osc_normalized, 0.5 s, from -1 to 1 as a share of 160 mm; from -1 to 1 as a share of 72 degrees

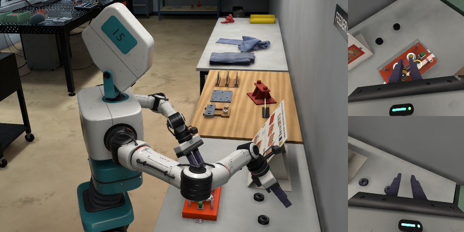R 591 -381 162, 56 -13 -82, -21 -98 0, 34. L 393 -83 124, 29 -48 -83, -85 -52 0, 23. Base. Camera -121 -1372 1059, 26 87 -43, 95 -31 -3

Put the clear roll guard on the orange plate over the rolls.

[0.000, 0.000, 0.000, 0.000, 0.000, 0.000, 0.47, -0.002, 0.005, -0.062, -0.005, -0.004, -0.007, 1.00, 0.000, 0.000, 0.000]
